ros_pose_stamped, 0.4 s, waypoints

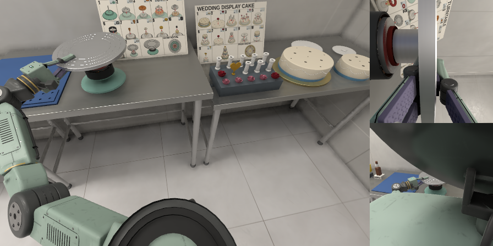R 886 303 149, 75 -66 7, -4 5 100, 4. Base. Head -10 50. Camera 232 -13 484, 63 -11 -77, -17 -99 0
pose: {position: {x: 0.8862, y: 0.3028, z: 0.1489}, orientation: {x: 0.622, y: 0.283, z: 0.298, w: 0.666}}
gripper: {position: 0.0037}
base: {forward: 0.0000, left: 0.0000, turn_left: 0.000}
head: {pan: -0.173, tilt: 0.874}

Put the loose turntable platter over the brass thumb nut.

pose: {position: {x: 0.8852, y: 0.3019, z: 0.1510}, orientation: {x: 0.620, y: 0.281, z: 0.301, w: 0.668}}
gripper: {position: 0.0337}
base: {forward: 0.0001, left: 0.0001, turn_left: 0.000}
head: {pan: -0.172, tilt: 0.872}
